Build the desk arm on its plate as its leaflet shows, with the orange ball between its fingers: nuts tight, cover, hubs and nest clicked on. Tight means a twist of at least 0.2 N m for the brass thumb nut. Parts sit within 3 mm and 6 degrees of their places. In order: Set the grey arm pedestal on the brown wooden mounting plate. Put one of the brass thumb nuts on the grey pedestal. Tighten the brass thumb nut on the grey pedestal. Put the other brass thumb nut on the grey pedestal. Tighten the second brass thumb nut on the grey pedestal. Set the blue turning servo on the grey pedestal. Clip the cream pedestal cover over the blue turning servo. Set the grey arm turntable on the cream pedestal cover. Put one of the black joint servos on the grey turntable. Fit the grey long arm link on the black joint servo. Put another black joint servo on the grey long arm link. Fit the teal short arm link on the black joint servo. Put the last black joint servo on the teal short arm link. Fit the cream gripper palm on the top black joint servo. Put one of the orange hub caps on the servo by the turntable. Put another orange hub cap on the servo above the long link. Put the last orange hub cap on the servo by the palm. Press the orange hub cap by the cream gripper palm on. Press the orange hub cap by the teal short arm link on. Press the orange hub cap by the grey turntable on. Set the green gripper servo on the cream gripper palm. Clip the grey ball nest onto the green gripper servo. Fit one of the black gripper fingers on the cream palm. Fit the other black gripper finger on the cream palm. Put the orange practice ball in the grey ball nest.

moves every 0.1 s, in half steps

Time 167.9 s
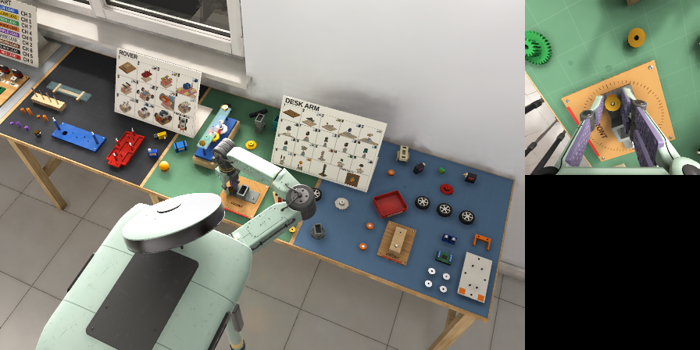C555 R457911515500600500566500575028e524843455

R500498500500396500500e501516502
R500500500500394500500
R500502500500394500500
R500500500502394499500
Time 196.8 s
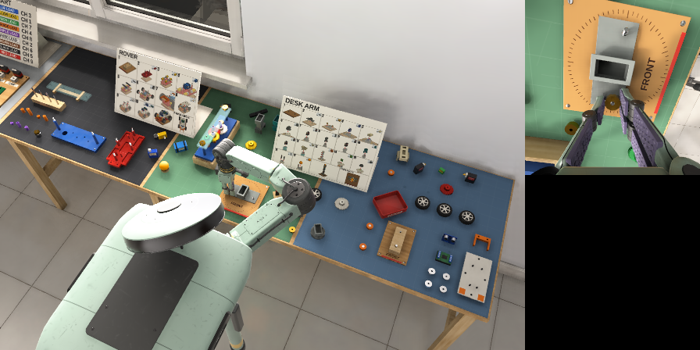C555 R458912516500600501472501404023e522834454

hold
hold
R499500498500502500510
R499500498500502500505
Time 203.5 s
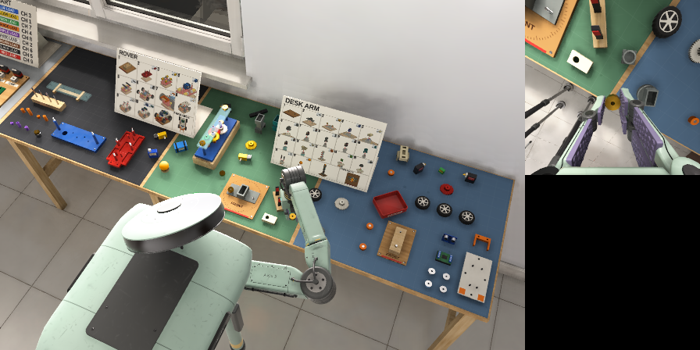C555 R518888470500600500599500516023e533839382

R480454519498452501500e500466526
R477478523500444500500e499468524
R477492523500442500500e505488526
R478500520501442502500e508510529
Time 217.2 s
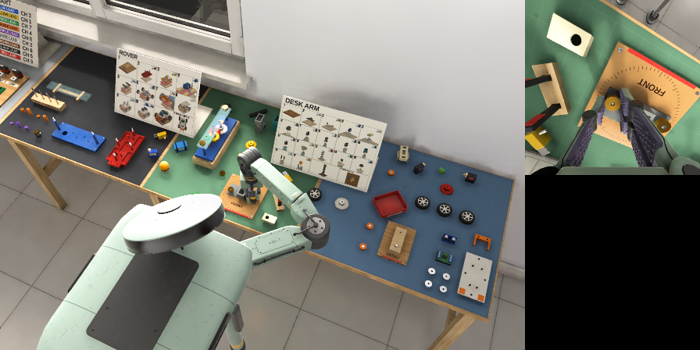C555 R480911505500600500400500505023e535854433

R498500501500606500500
R498500501500606500500
R500500500500608500500
R500500500500606500500
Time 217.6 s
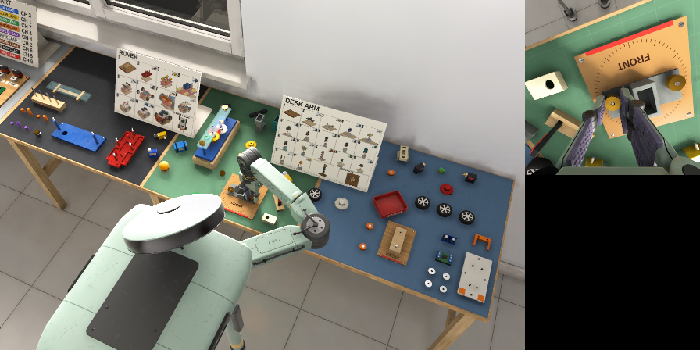C555 R480911505500600500433500575023e535853433

R500500500500606500500e500498500
R500500500500606500500
R500500500500604500500
R500500500500604500500
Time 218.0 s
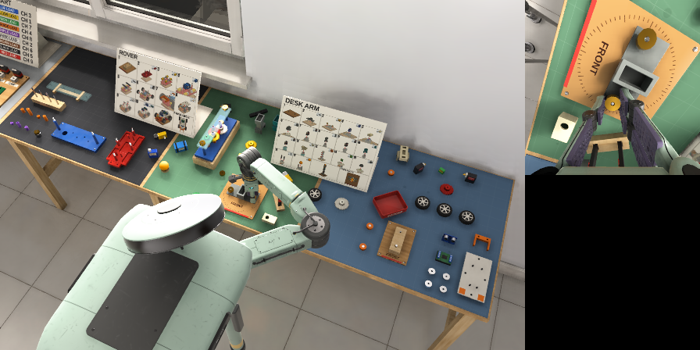C555 R480911505500600500508500600023e534852433

R500500500500606500500e499498503
R500500500500604500500
R500500500500606500500
R500498500500604500500
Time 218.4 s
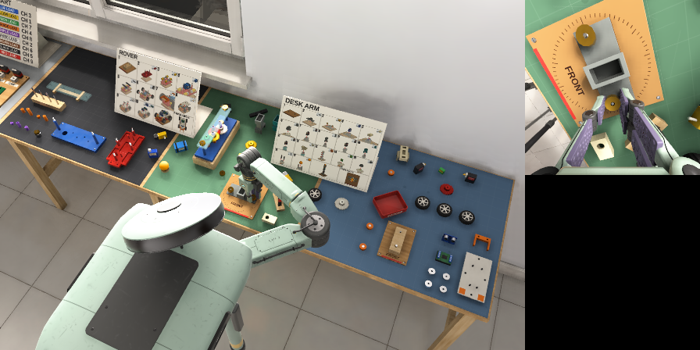C555 R480911505500600500576500565023e534850433

R500498500500604500500
R500498500500606500500
R499498498500608500500
R499498498500606500500e501498497
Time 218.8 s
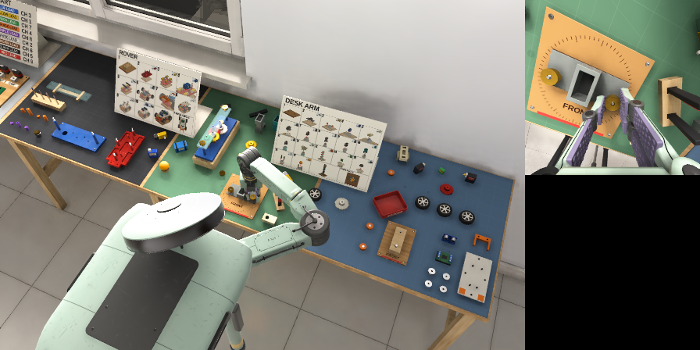C555 R480911505501600500599499490023e534848433

R499498498501604502500
R499498498501604502500
R499498498500604500500
R499498498498604501500
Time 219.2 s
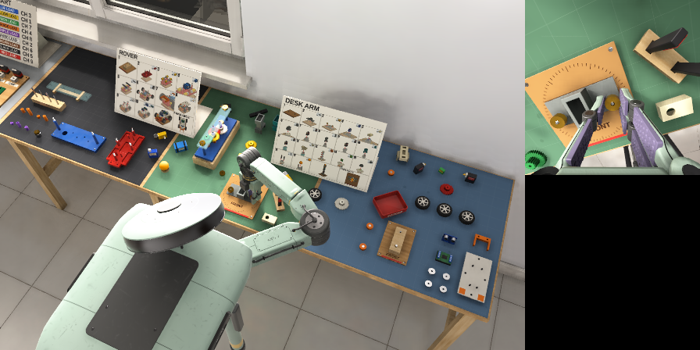C555 R480911505501600500563500422023e534846433

R499498498501606502500
R499498498500606500500
R499498498498606501500
R499498498501604502500e499496498
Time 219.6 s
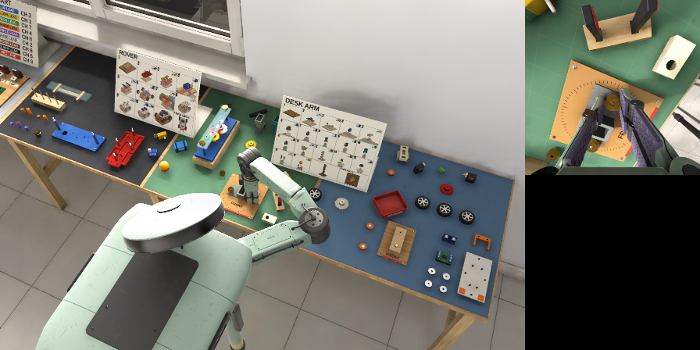C555 R480911505500600500488500401023e534843433

R499498498500600500500
R499498498498560501500
R497498499500522500500
hold
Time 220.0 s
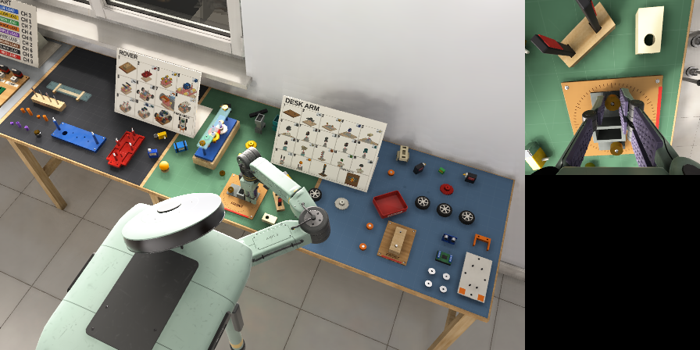C555 R480911505501600500452501412023e534842433

hold
R499498498501498502510
R499498498499498503505
R500498500500500500500
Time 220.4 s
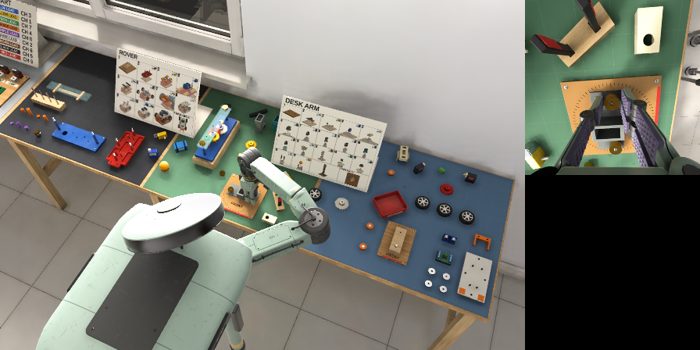C555 R480911505500600500452500412028e534842432

hold
hold
R500502500
R500502500500492500500
R500502500500454500500
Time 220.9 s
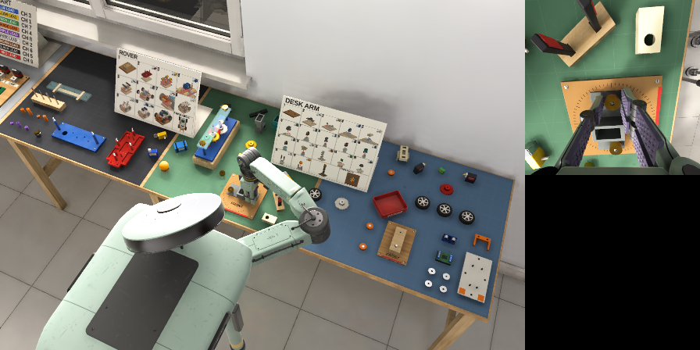C555 R480911505500600500454501411028e534842432

R502500499500416500500
R502500499500398500500
R500500500500394500500
R500500500500392500500
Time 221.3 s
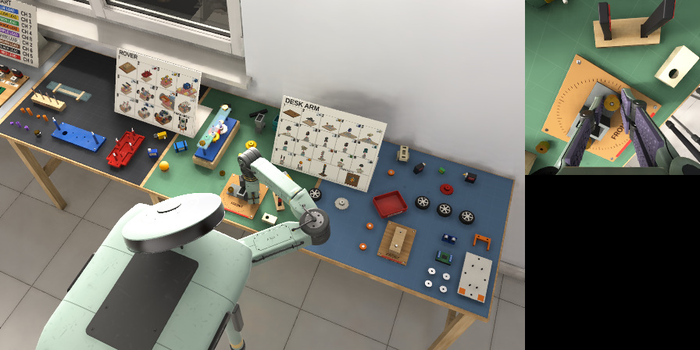C555 R480911505500600500522500402028e534844432

R500500500500392500500e501516502
R500500500500394500500
R500500500500394500500
R500500500502394499500
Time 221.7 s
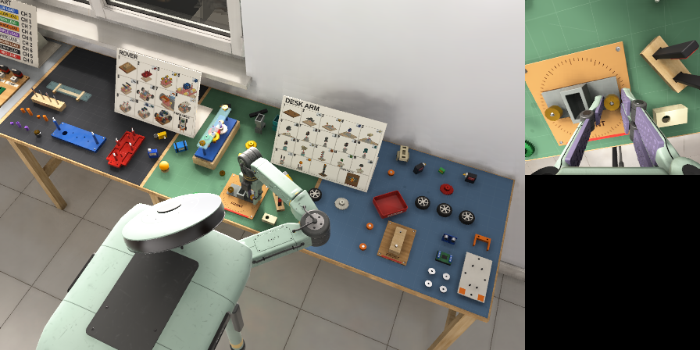C555 R481911505500600500586500449028e534847432

R500500500502394499500
R500500500500396500500
R500500500499396498500
R500500500499396498500e500514504
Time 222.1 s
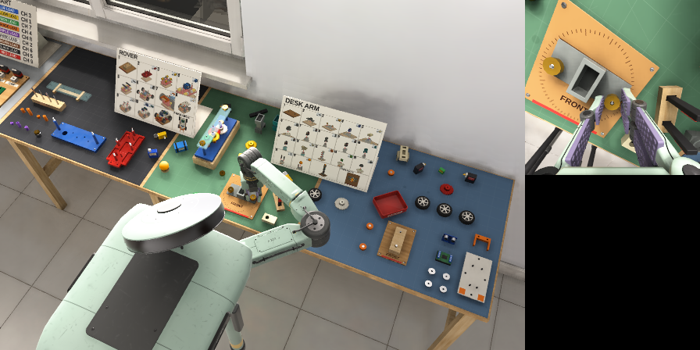C555 R481911505500600500597500525028e534848433

R500500500500394500500
R500500500500394500500
R500500500500394500500
R498500501500392500500
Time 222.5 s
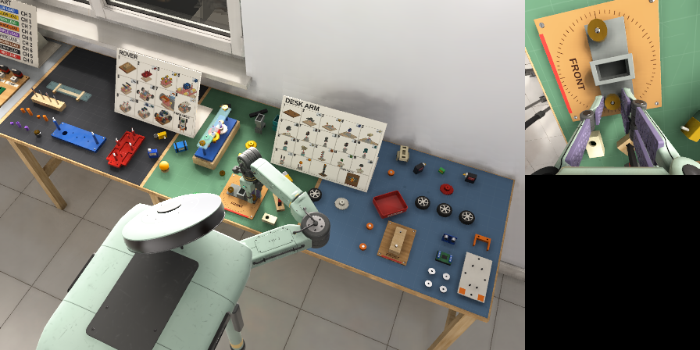C555 R480911505500600500549500587028e535851433

R500500500500394500500
R500500500500394500500
R500500500500396500500
R500500500500396500500
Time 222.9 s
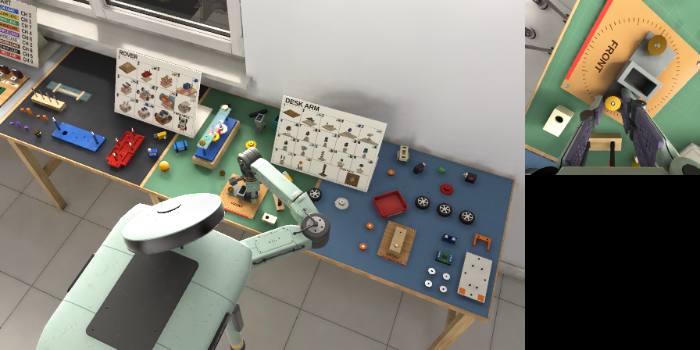C555 R480911505500600500472500596028e535852433

R500500500500394500500
R498500501500392500500e502512499
R500500500500396500500
R500500500500396500500
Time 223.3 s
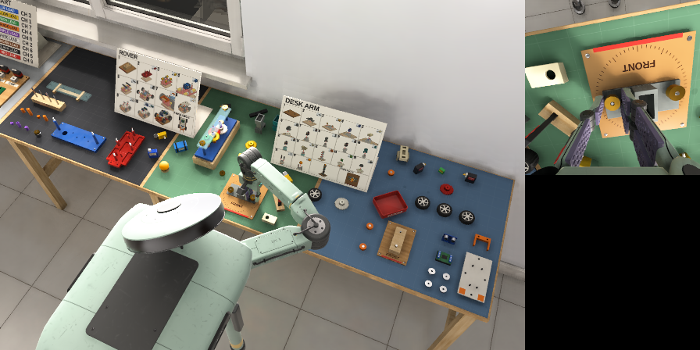C555 R480911505500600500412500547028e535854433

R500500500500394500500
R500500500502392499500
R500500500502402499500
R500500500500438500500
